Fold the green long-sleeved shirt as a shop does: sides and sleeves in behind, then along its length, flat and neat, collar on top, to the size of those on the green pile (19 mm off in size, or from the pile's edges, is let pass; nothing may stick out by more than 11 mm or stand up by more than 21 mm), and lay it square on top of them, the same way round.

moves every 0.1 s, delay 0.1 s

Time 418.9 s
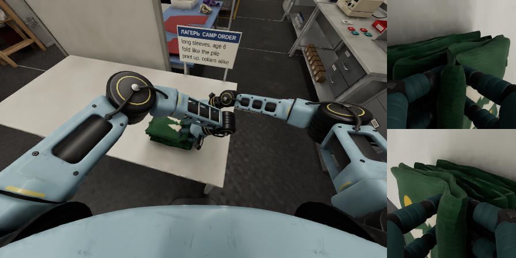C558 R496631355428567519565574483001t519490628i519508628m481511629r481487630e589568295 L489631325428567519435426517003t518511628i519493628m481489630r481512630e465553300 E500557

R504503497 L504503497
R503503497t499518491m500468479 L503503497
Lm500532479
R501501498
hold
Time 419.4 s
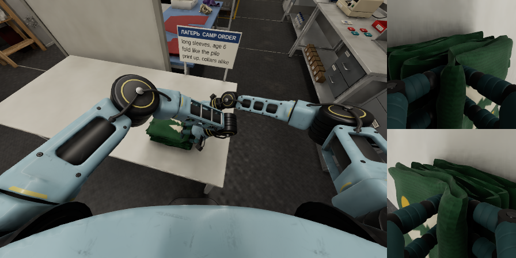C558 R498632354428567519565574483001t519490628i519508628m481511630r481487630e590569295 L490632324428567519435426517003t518511628i519493628m481489630r481512630e467554299 E500557

L500501499
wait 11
R499499499t500516492i500475485m500470482r500532481 L499500499t500483491i500526484m500530481r500469481
Rt500514493i500477487m500473484r500530483 Lt500484493i500524486m500529483r500470483
R498499500t500513494i500480488m500475486r500527485 L498499500t500488495i500518491m500523488r500476488
R498498500t499506499i500490496m500486494r500517493 L497499500t500492497i500513494m500518492r500481492
R497498500t499496502i500505501m500501500r500501499 L497498500t500493498i500511495m500516493r500483493
R497497500t499492503i500510503m500507501r500495501 L497498500t500498500i500503499m500508497r500492497
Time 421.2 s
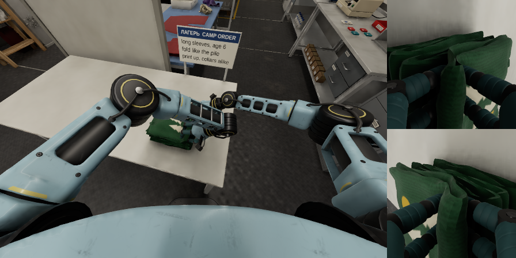C558 R497632354428567519565574483003t519489629i519509629m481512630r481486630e590569295 L490632325428567519435426517004t518512629i519492628m481488630r481513630e466554299 E500557

Rt500488502i500514502m500510500r500492500 L496498500t500506502i500491502m500495500r500504500
R497497499t500489502i500513502m500510501r500492501 L496498500t500509502i500487503m500492501r500508501
R496498499t500492500i500511501m500513500r500490500 L496497500t500512501i500483502m500488500r500511501
R496498499t500497500i500510501m500512501r500494500 L496497500i500488501m500488500r500511500
R496498500t500496499i500512500m500514500r500495499 L496497500t500507500i500489500m500486500r500511500
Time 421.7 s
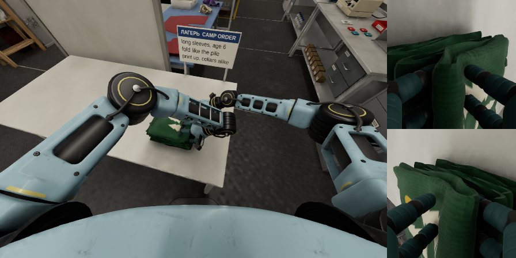C558 R497631355428567519565574483029t519476631i519521631m481521630r481476631e590568295 L489631325428567519435426517025t518522631i519481631m481481631r481521631e465553300 E500557

R496497500t500497500i500511500m500513500r500498500 L496497500i500490500m500487500r500505500
R496497500t500495500i500513500m500514500r500496500 L497497500t500505500i500489500m500486500r500504500
R497497500i500511500m500513500 L497497500i500490500m500488500
R497498499t500496500i500511500m500512500r500496500 L497498500t500504500i500490500m500488500r500503500
R498498499m500510501 Li500491500m500489500
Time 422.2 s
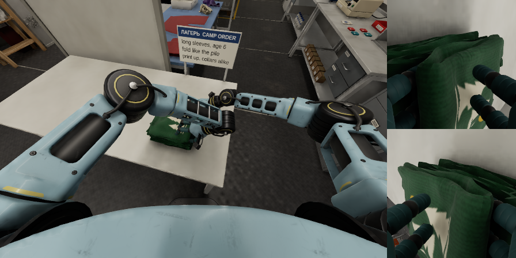C558 R496629355428567519565574483044t519471631i519532630m481532630r481471631e589568296 L488630325428567519435426517043t518529631i519470630m481469630r481529631e464552300 E500557

R498499499 L498499499
Ri500505501 Lm500492501
Rm500505501 Li500494501
Ri500502501m500504501 Li500495501m500494501
Ri500501501m500503501 Li500496501
Rm500502501 Li500497501m500495501
Ri500500501m500502501 Lm500496501
R499501499t500499500i500501500m500503501r500498500 Lt500501500i500496501m500495501r500502500
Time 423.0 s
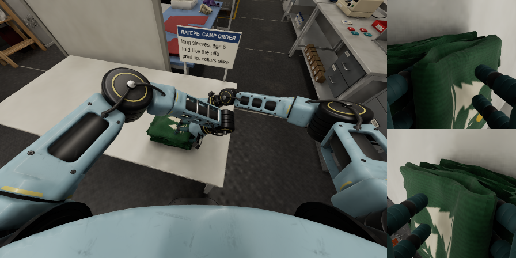C558 R495629355428567519565574483049t519469631i519534631m481534631r481469631e589567296 L487629325428567519435426517048t518531631i519467631m481467631r481531631e463551301 E500557

R500501499m500503501 L500501499i500496501m500495501
R501501499t500497500i500503500m500505500r500497500 L502500499t500503500i500494501m500493501r500503500
R503500498500500499500 L504500498499500499500
R505500498500500498500t500496500i500505500m500507500r500496500 L506500498499500498500t500504500i500491500m500490500r500504500
R507500497499500497500i500506500 L507500497
R507500497t500497500i500507500m500509500r500496500 L507500497499500497500t500503500i500490500m500489500r500504500
R508500497499500497500 L508501497499500497500i500490500m500489500
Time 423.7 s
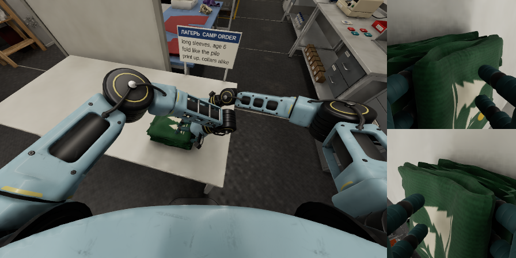C558 R497629355429568519566573483054t519465631i519535631m481535631r481465631e590566296 L489629325429568519434427517053t518535631i519466631m481465631r481535631e464551300 E500557

R508501497499500497500t500497500i500508500m500510500r500497500 L508501497499500496500t500503500i500489499m500488500r500503500
R509501497499500496500 L508502497499500496500i500489499m500488500
R509501497499500495500t500497500i500508500m500510500r500498500 L509502497499500496500t500503500i500488499m500487500r500502500
R509502497499500495500m500510499 L509502497499500495500i500488499m500487499
R509502497499500495500i500508499m500510499r500498500e500492501 L509502497499500495500i500488500m500486499r500502500
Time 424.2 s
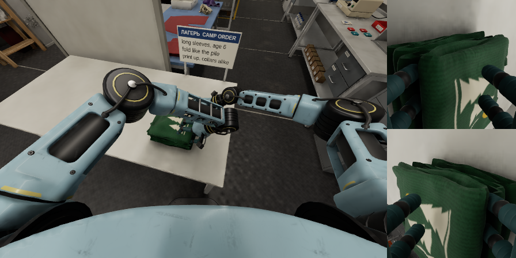C558 R500629354432571518569570482061t519461631i519539631m481538631r481462631e591564296 L492629324432571518431430518060t518538631i519462631m481463631r481538631e465551301 E500557

R508502497499500496500m500510499e500492501 L508502497499500496500i500488500m500486499
R507502497499500496500i500502500 L506503497499500497500i500488500m500486499
Ri500497500m500499500 L504501498i500502500m500499500
Ri500495500m500494500 Li500507500m500507500
Ri500496500 Li500509500m500510500
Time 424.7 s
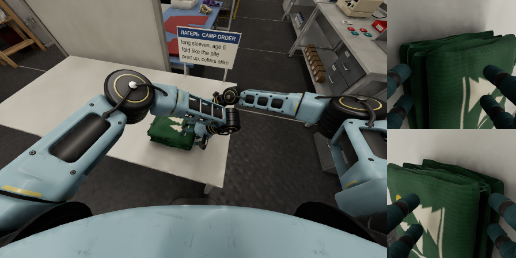C558 R503630353436575517573566481068t519460631i519544631m481547631r481460631e591562295 L495630323436575516428434519072t518540631i519451631m481450631r481540631e464552300 E500557

Rm500495500
Lm500504500
hold
hold
hold
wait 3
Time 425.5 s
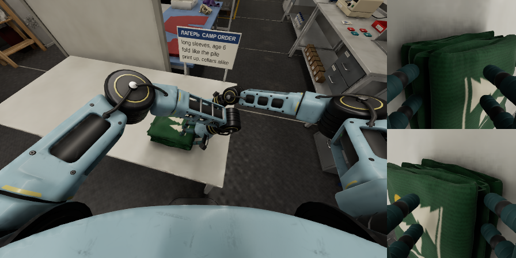C558 R503630353437576517573565481064t519460631i519541631m481541631r481460631e592562296 L495630323436575517427434519064t518540631i519460631m481459631r481540631e465552300 E500557

R500494499499500499500 L499495499500501498500
R500489499499500497500t500499500r500499500 L499489498499501497500t500501500r500501500
R501482499498500495500 L499482498499501495500
R501478499498501493500m500501500 L499477497498500493500i500499500m500499500
R502474500498501492500t500499500 L499475497498500492500
R503473501498501491500i500501500r500499500 L498473497497500491500t500501500r500501500
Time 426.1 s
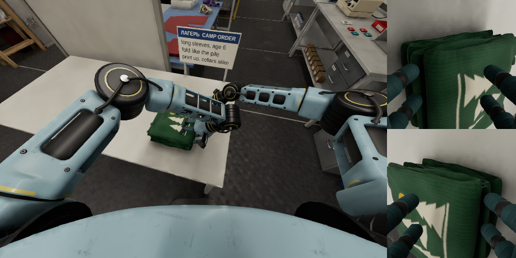C558 R504626353440578515576562480065t519460631i519541631m481541631r481460631e591559296 L495626323440578516425437520065t518540631i519460631m481459631r481540631e461548301 E500557

R503472501498500492500 L495473497497500490500
R503472501498500492500t500499500r500499500 L491473498496500488500t500501500i500499500
R503471502498500492500r500499500 L484472499496500486500r500501500
R503471503499500492500t500499500i500501500m500501500r500498500 L478471500495500484500t500501500i500499500m500499500r500502500
R503470503499500492500t500499500 L472470500495500482500
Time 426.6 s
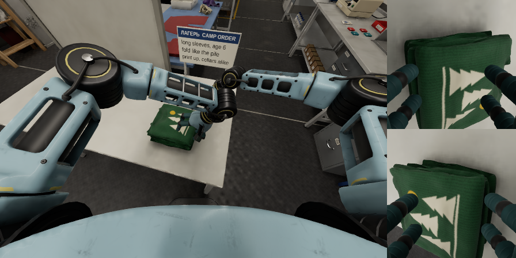C558 R505616354449585514582553478066t519459631i519541631m481541631r481459631e590550298 L494616322452587513416450523066t518541631i519459631m481459631r481541631e450540303 E500557

R503471503499500492500t500499500i500501500 L468470500494500481500t500502500i500499500m500498500
R503472503499500493500m500501500 L467472500494499481500
R503475503499500493500 L468474500495499482500
R503478503 L471478500495499484500
R502482502500500495500 L475482500496500487500
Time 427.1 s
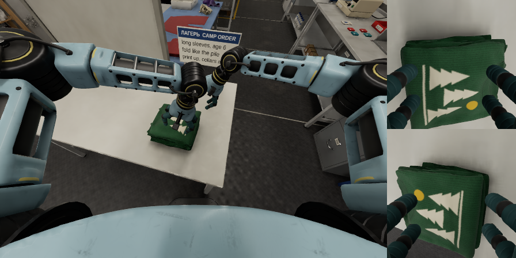C558 R507605355457590513587544477068t519458631i519542631m481542631r481458631e588544298 L483605322475597507407474525069t518543631i519458631m481457631r481542631e425535300 E500557

L484488500
L491494500
R501497500
hold
hold
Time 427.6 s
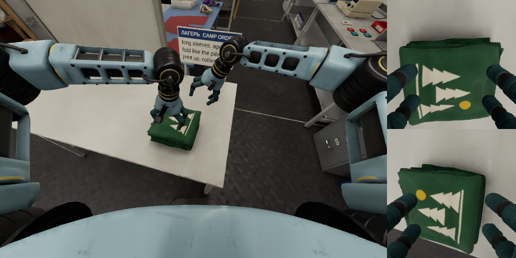C558 R508601356461591513588540477068t519458631i519542631m481542631r481457631e587541299 L477601323486599504404486526069t518543631i519458631m481457631r481543631e413535296 E500557

hold
R505497497500501500500t500498500i500502500m500502500r500499500 L490498499499501499500t500501500i500498500m500499500r500501500
R511495495499502500500t500497500i500503500m500503500r500497500 L479495499499503497500t500502500i500497500m500498500r500503500
R520493492499503499500 L466492499498506496500
R525491489499504499500t500497500i500504500m500504500r500496500 L456490499498508495500t500503500i500496500m500497500r500504500
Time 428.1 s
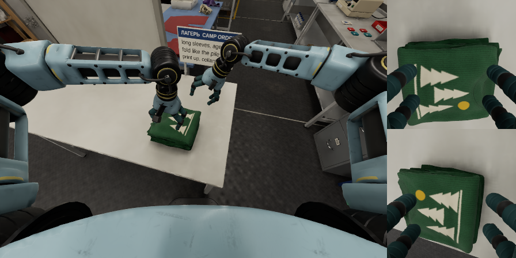C558 R510600356462591513588540476071t519456631i519544631m481544631r481456631e589540297 L474600323488599503405488528072t518544631i519456631m481456631r481544631e408535293 E500557

R531490487499505499500e524491485 L448490499498510495500
R534489485499505499500t500497500i500504500m500503500r500497500 L443490498498512495500t500503500i500497500m500496500r500503500
R535491485499505498500 L442492497498513496500
R535493484499506498500t500497500i500503500m500503500r500497500 L444493497498513497500t500503500i500497500m500497500r500503500
R534496483499506498500r500498500 L447496496498514498500
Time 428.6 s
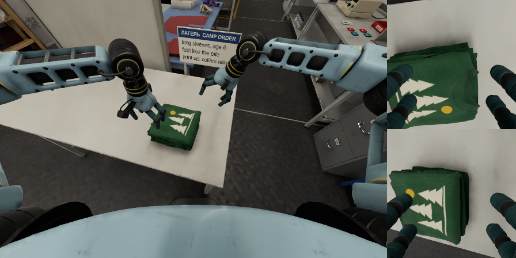C558 R521597352463592514587539470079t519452631i519547631m481547631r481453631e597538292 L456597323495600502408495540078t518547631i519453631m481453631r481547631e393537283 E500557

R533497482499507498500t500498500i500502500m500503500r500497500 L449498495499514498500t500503500i500497500m500497500r500503500
R533499480499508498500i500502500 L450499494499516499500
R534499478499508498500t500498500i500503500m500503500r500497500 L450499492499517499500t500502500i500497500m500497500r500503500
R534499476499509498500t500498500 L450499491499519499500i500498500r500502500
R533500475499509498500t500497500r500498500 L452499491499519499500t500502500i500498500m500498500r500502500
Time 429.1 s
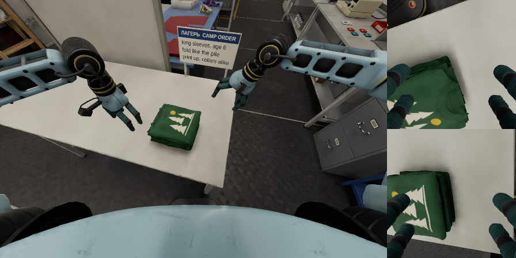C558 R534596346467593517585537462084t519450631i519550631m481550631r481450631e608537283 L436596321499600501418499557085t518551631i519450631m481450631r481550631e381542268 E500557

R531500475499509498500t500498500 L455500491500518500500
R528500477499508498500i500502500m500502500r500498500 L459500491500517500500i500498500m500498500r500502500
R523500479499507498500 L466500492500515500500
R519500483499506498500 L473499493500512500500
R512500489 L483499495500508501500
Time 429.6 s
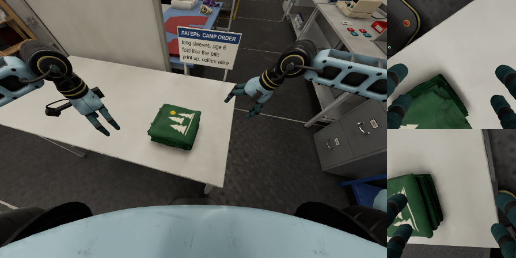C558 R546596337471594520581535452089t519447631i519552631m481553631r481448631e617539273 L418596318500600500434500575089t518552631i519448631m481448631r481552631e375546255 E500557

L491500497
R503500497
L499500499500501500500
hold
hold
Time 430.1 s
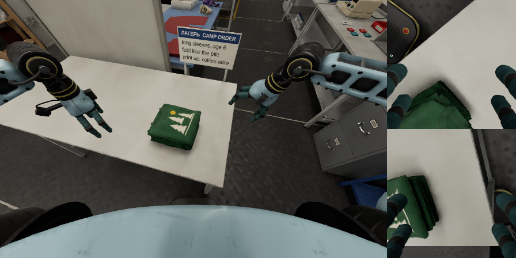C558 R549596334473594520579533449089t519447631i519553631m481553631r481447631e619540270 L414596317500600500440500580089t518552631i519447631m481447631r481553631e374547252 E500557

hold
hold
hold
L501499500
R501499499
hold
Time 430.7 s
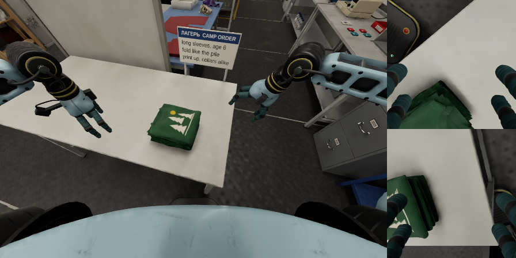C558 R549596334473594520579533449089t519447631i519553631m481553631r481447631e619540270 L414596317500600500440500580089t518552631i519447631m481447631r481553631e374547251 E500557

L501500499
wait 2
R490502501500499499500i500499500m500499500r500501500
R477505502499497497500m500498500e486492521
R462509504498495495500t500504500i500493501m500493501r500507501e474487535
R450512505498494494500t500503500i500497500m500497500r500503500e463485544
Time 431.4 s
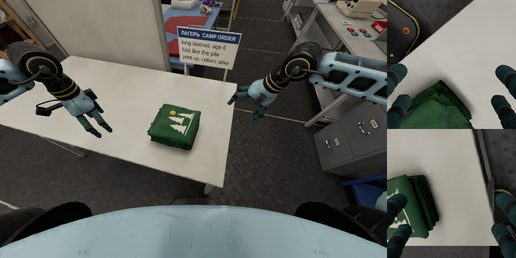C558 R547596335474595520580533450089t519447631i519553631m481553631r481447631e617539272 L414596317500600500440500580089t518552631i519447631m481447631r481553631e374547252 E500557

R441514505497493493500t500505501i500491501m500491501r500508501
R435516505497492492500t500502500i500499500m500499500r500501500
R432517505497491492500t500504500i500495500m500494500r500505500
R430518505497491492500t500501499i500501499m500501499r500500499
R433519504496491493500t500502500i500495500m500495500r500505500
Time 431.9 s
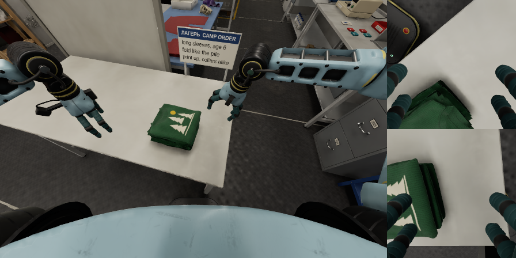C558 R525602337482597513587522456078t519452632i519546632m481546632r481453632e600535290 L414596317500600500440500580089t518552631i519447631m481447631r481553631e375547252 E500557

R437519504496492493500t500500499i500501500m500502500r500499500
R442518503497493494500t500501500m500501500r500499500
R446518502497493494500i500501500
R448519502497493494500
R450520502496493494500t500501500m500499500
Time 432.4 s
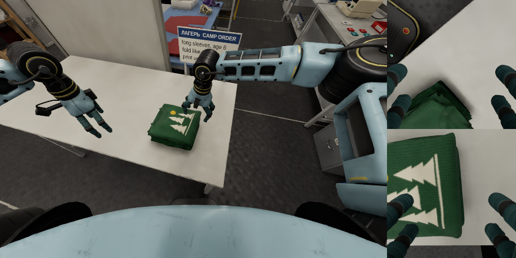C558 R502609339491599506593510465075t519454631i519546631m481546631r481454631e574537302 L414596317500600500440500580089t518552631i519447631m481447631r481553631e375547251 E500557

R453520502497494495500r500501500
R458520501497495495500 L501499499
R466520501498496496500
R476519500
R486519500499498499500
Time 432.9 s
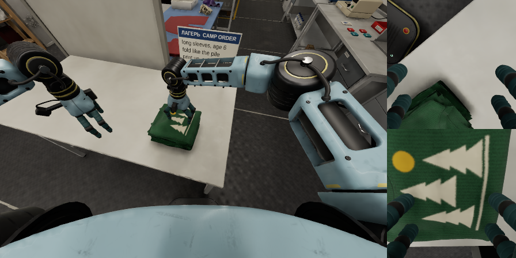C558 R484617340499600501596501472074t519455631i519545631m481545631r481455631e551545304 L414596317500600500440500580089t518552631i519447631m481447631r481553631e375547251 E500557

R494519500
R498520500
R500521499
R500520499
R501518499
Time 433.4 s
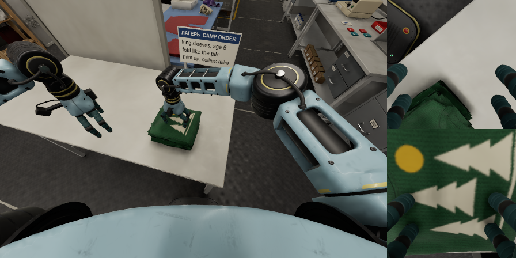C558 R480625340500600499597499474074t519455631i519545631m481545631r481455631e544550303 L415596317500600500440500580089t518552631i519447631m481447631r481553631e375547252 E500557

R501514499
R501510499m500501500
hold
hold
R501502499r500499500
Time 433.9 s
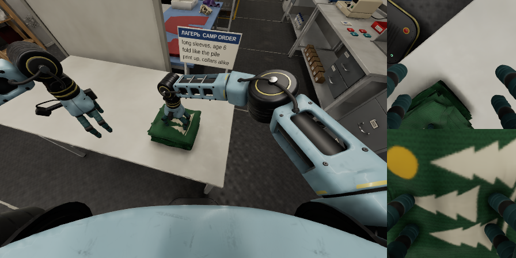C558 R480630340500600500597500474074t519455631i519545631m481545631r481455631e543553303 L415596317500600500440500580089t518552631i519447631m481447631r481553631e375547252 E500557

hold
Rt500499500r500499499
Ri500500499
Rr500498499
hold
Rr500498500
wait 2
R501497499i500500501
R501492499t500499501r500498501
R501484499
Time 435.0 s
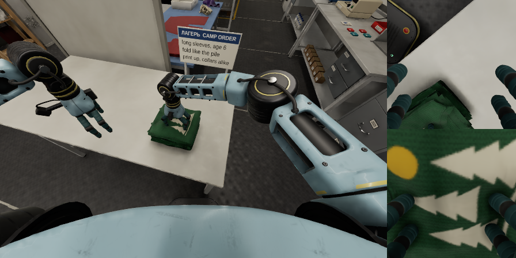C558 R480630340501600499597499474074t519455631i519546631m481545631r481455631e543553303 L415596317500600500440500580089t518552631i519447631m481447631r481553631e375547252 E500557

R502478499m500501500
R502473498e502483501
R503471498t500500499i500501500m500501500
R507469499501500502500
R513468502502500504500t500499500m500501500
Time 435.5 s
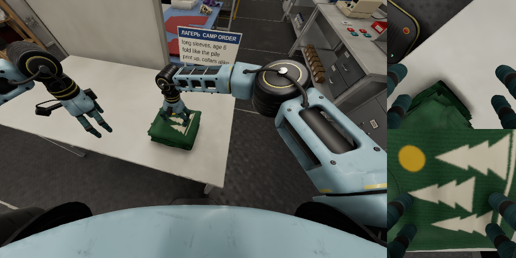C558 R480622340500600500597500474075t519454631i519546631m481546631r481453631e545548303 L415596317500600500440500580089t518552631i519447631m481447631r481553631e375547252 E500557

R523466505503500508500t500499500i500501500
R533465507504500511500t500499500i500502500m500502500
R541465509505500514500t500499500
R545466509505500515500r500499500
R543469509505500514500
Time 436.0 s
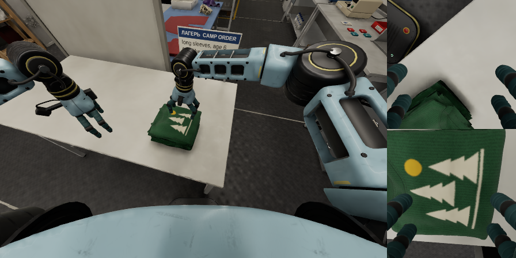C558 R490609343488599505596513474078t519453631i519547631m481548631r481453631e561540304 L415596317500600500440500580089t518552631i519447631m481447631r481553631e375547251 E500557

R537475508504500512500
R526483505503500509500
hold
R506496500
hold
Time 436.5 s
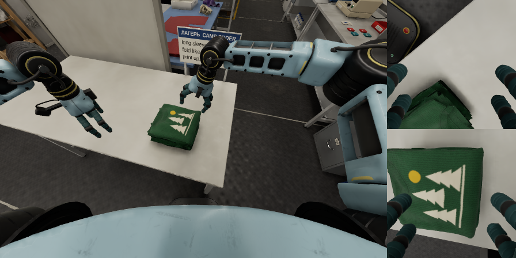C558 R500601346474596510593528475079t519452631i519548631m481548631r481452631e580538301 L414596317500600500440500580089t518552631i519447631m481447631r481553631e375547251 E500557

hold
hold
R511499497500502500500t500499500i500501500
R522498494500504500500i500502500m500502500r500498500
R536496490501506501500
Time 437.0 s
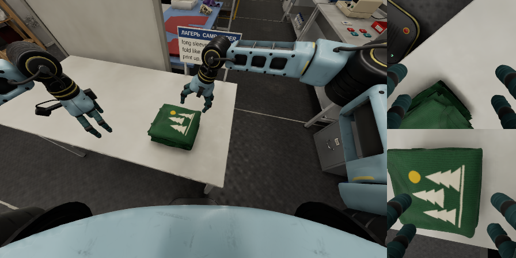C558 R502601345474596510593528475080t519452631i519548631m481548631r481452631e581538301 L414596317500600500440500580089t518552631i519447631m481447631r481553631e375547251 E500557

R547494487501508501500t500498500i500502500m500503500r500498500
R557493485501510502500m500502500
R564493484501512502500t500497500i500502500m500502500r500498500e552497466
R568493482500512502500i500502500
R568493482500513502500t500498500i500503500m500502500r500497500
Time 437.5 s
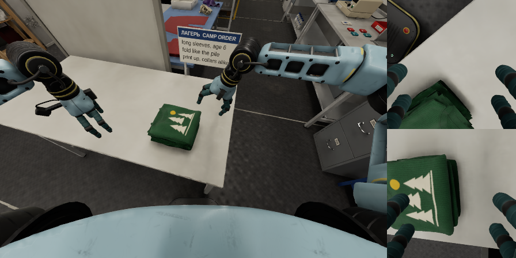C558 R521599341473595515588530464085t519449631i519550631m481551631r481450632e597537292 L414596317500600500440500580089t518552631i519447631m481447631r481553631e375547251 E500557

R565494482500512502500
R561494484500511502500t500499500m500502500
R552495486500509501500
R542496489500508501500
R527497492
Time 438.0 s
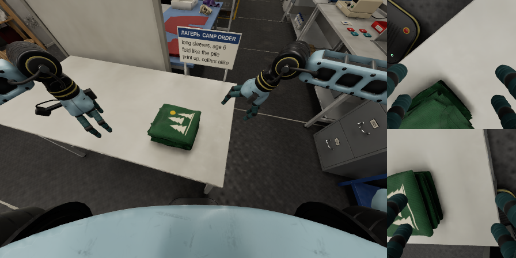C558 R544596336473594520581533452088t519448631i519552631m481552631r481448632e615539275 L414596317500600500440500580089t518552631i519447631m481447631r481553631e374547252 E500557

hold
hold
hold
R501500499
hold
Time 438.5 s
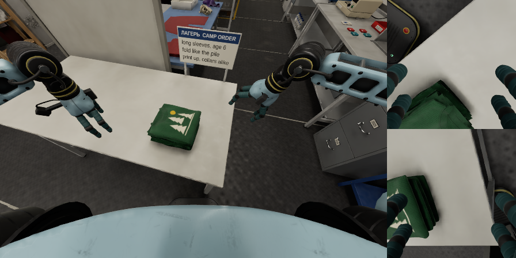C558 R549596334473594520579533449089t519448631i519552631m481553631r481448632e619541270 L414596317500600500440500580089t518552631i519447631m481447631r481553631e375547252 E500557

hold
hold
hold
hold
hold
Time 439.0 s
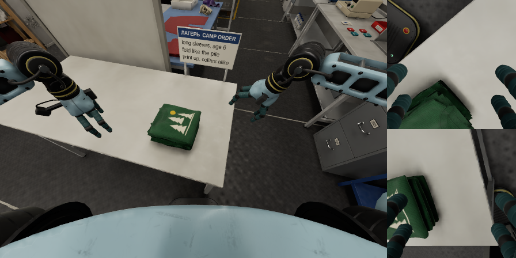C558 R549596334473594520579533449089t519448631i519552631m481553631r481448632e619541270 L414596317500600500440500580089t518552631i519447631m481447631r481553631e375547252 E500557

hold
hold
hold
hold
hold
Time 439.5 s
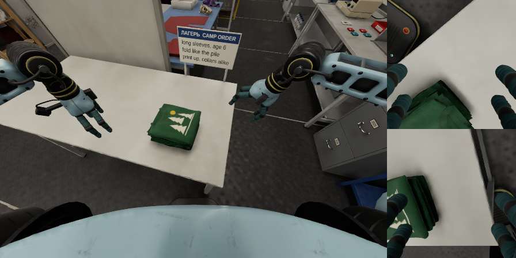C558 R549596334473594520579533449089t519448631i519552631m481553631r481448632e619541270 L414596317500600500440500580089t518552631i519447631m481447631r481553631e375547252 E500557

done
